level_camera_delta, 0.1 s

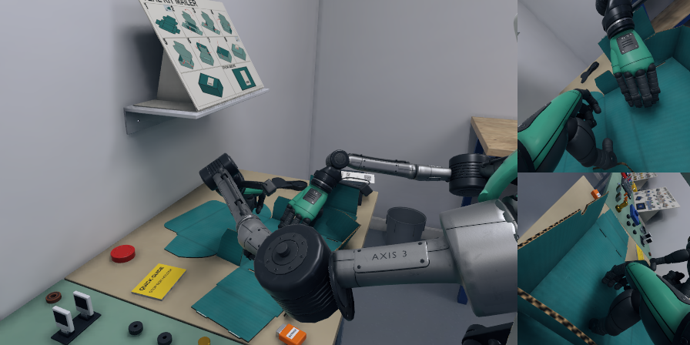R 113 503 817, -21 97 14, -60 -2 -80, 66, tips 13 7 124, 20 88 125, 4 89 125, -12 90 122, -28 92 108. L -12 443 793, 4 99 14, -42 15 -90, 29, tips 16 -16 107, 16 -77 107, 6 -43 74, -10 -40 66, -22 -39 59. Base. Camera 521, 0 37 93, 100 -1 0

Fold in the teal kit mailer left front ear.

R502514502500500498502t502498500i501501501m500500500r500500500l500500500 L520476466508501495499t500499500i500500500m500500500r500500500l500500500 B500500500
